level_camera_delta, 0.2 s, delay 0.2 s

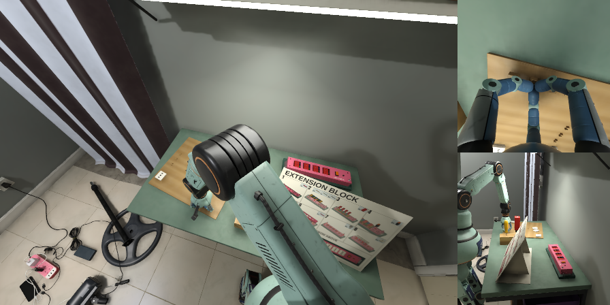R -119 784 276, 0 100 0, -75 0 66, 3, tips 0 -10 133, 9 6 133, -7 4 132. Base. Camera 804, 0 79 61, 100 0 0

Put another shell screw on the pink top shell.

R513453510500503500497t500506496i492495494m506496495 B500500500
